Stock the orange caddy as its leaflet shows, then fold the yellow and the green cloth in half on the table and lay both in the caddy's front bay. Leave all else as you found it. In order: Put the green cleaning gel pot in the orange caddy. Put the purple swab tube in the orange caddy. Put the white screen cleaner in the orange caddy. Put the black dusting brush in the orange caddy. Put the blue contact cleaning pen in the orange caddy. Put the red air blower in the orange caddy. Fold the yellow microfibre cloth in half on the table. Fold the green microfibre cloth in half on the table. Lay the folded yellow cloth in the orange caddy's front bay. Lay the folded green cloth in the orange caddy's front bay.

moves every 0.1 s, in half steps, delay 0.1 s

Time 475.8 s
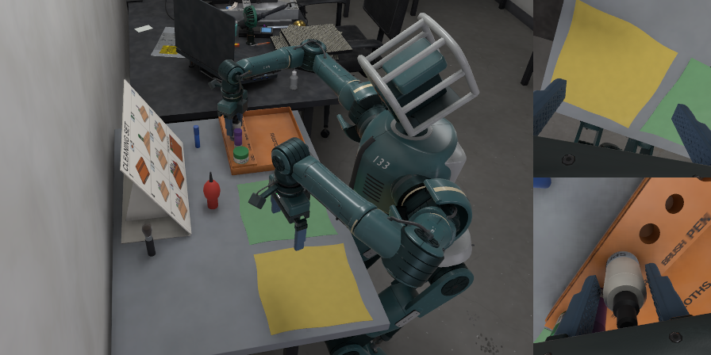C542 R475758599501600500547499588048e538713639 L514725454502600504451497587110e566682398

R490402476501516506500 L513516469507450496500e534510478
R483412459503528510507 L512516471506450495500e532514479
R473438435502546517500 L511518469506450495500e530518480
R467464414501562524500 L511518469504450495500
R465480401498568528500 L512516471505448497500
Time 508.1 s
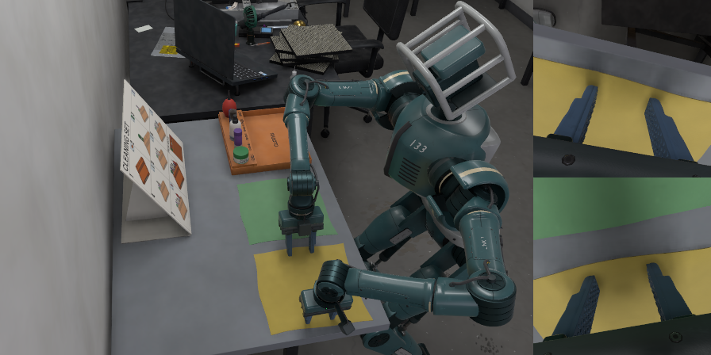C542 R525778483503598480598501519050e525706568 L535780434496598521402500480050e606709399

R497506499502500499490 L496506500500500500490
R499506498502500499490 L496506500500500500490
R499506498500500500490 L496506500500500500490
R497506499500500500490 L497506499500500500490
R497506499502500499490 L497506499500500500490
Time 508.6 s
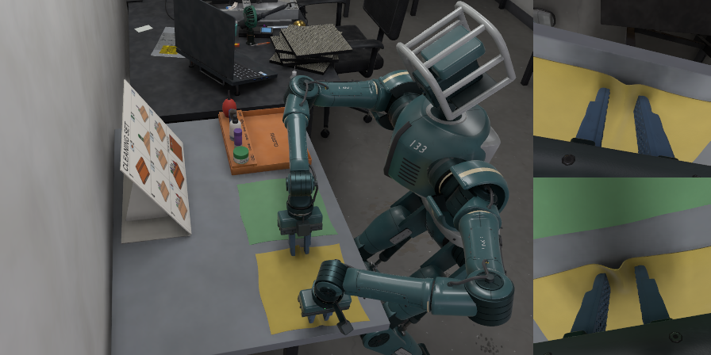C542 R525778483503598479598501519023e525706567 L534780434496598520402500481022e605709399

R497506499502500499490 L496506500500500500490
R496506497499500498491 L496506500500500500492
R496506497499498498494 L497506499500500500494
L498506501
hold
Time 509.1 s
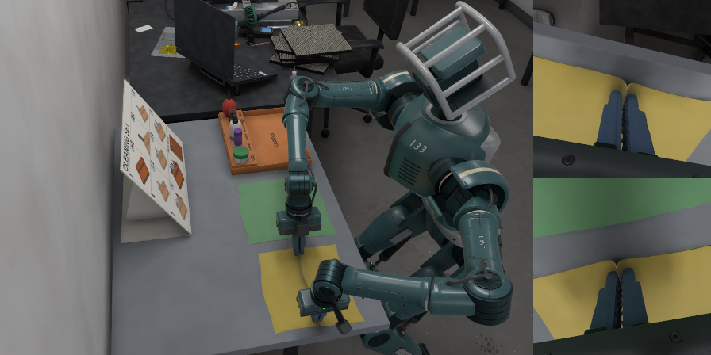C542 R524778483504598480598500520004e525707567 L533780434496598520402500481003e605709400

hold
R493480499 L496478500
R487450497 L490450498
R480426497500502500495 L483426497
R475418495 L476418497e485468510
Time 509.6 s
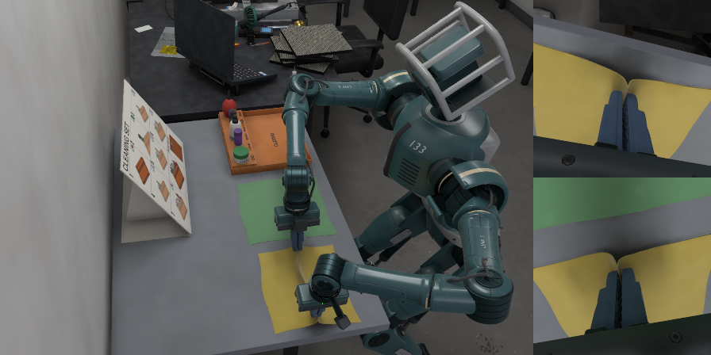C542 R522769482504598480598500519003e526703568 L531770434496598520402500481003e604707400

R462422492 L462420492e470466516
R451428492 L451426492e461466520
R444432491 L445432490
R448438491 L448438491
R474464493 L473462496
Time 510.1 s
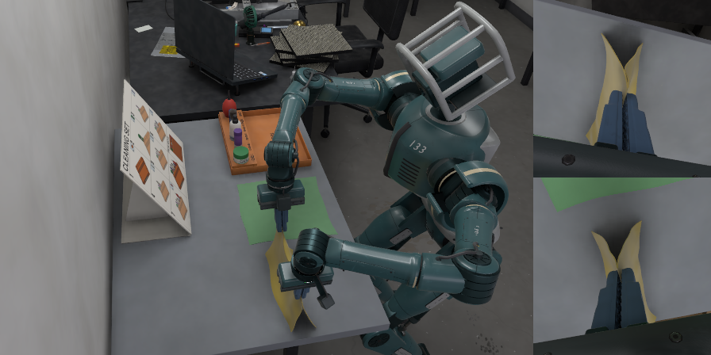C542 R509749480505598480598499519002e529698563 L518750431496598520402500481003e594698405

R504494500 L503494501
R532522506 L532524506
R550542510 L552546509
R560554512 L559554510
R560554512500500500500 L559556510
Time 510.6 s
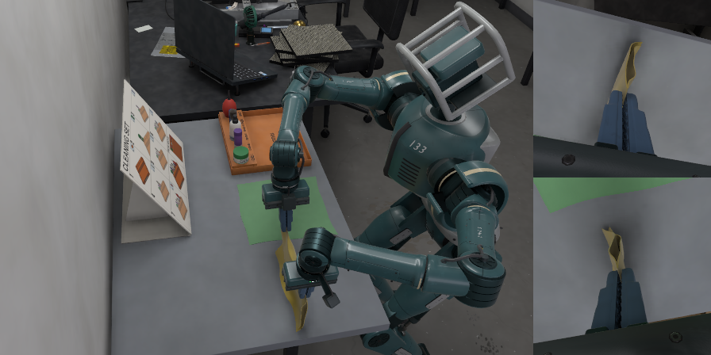C542 R518756482504598480598500519002e527698567 L527757433496598520402500481003e602702402

R560554512e496502513 L560556512
R559552510 L560554512
R560552512 L560554512
R560552512 L557554511
R552546509 L550548510
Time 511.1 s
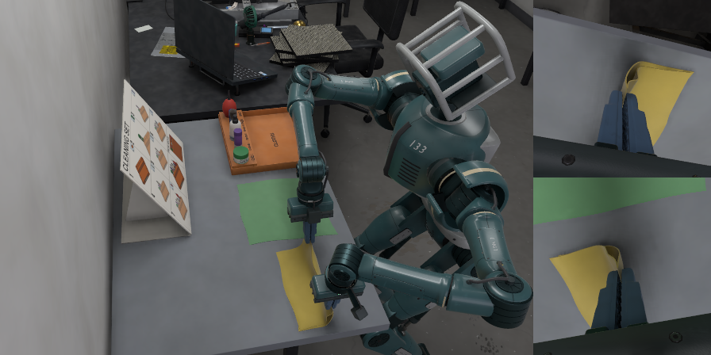C542 R534770485504598480598500519002e526700569 L543772436495598520402499481003e615710398

R542536508 L542536508
R525520505 L524522503
hold
L500500500
hold
R500500500
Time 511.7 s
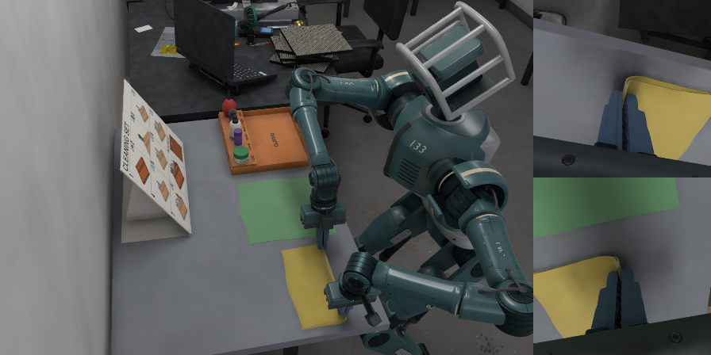C542 R540775486504598480598500519002e526700569 L549777437496598520402500481003e620714397

hold
hold
R499502498
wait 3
R498498501500500500528 L500500500500500500527
L500498500
R500496500 L502496499
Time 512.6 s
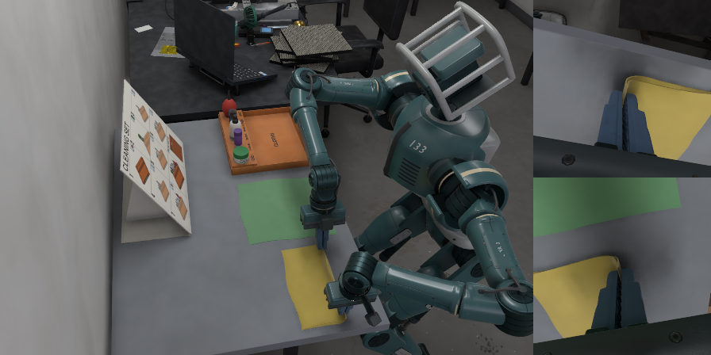C542 R540775486504598480598500519010e526701569 L549777437496598520402500481008e620713397

R505492502 L504494500
R521482505 L518484504
R535468507 L534468509
R539446507 L541448510
R530434514498500501520 L531436513502500499520
